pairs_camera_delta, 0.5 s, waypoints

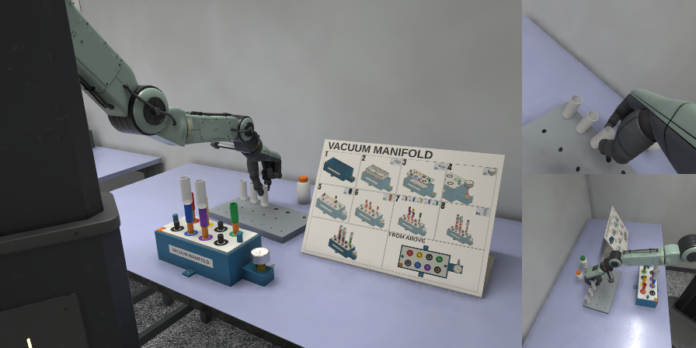R 10 44 1385, 10 93 35, 53 -35 77, 7, tips 19 37 148, 22 75 150, 8 52 84, -13 49 74. Base. Camera 545, -6 -95 -31

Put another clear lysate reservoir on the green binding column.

position x=-1 y=-14 z=-4 grip=-7 thumb thumb_x=+2 thumb_y=+15 thumb_z=-5 index index_x=+2 index_y=-15 index_z=-5 middle middle_x=+0 middle_y=+0 middle_z=-7 ring ring_x=+0 ring_y=+1 ring_z=-5 | base forward=+0 left=+0 turn_left=+0.0
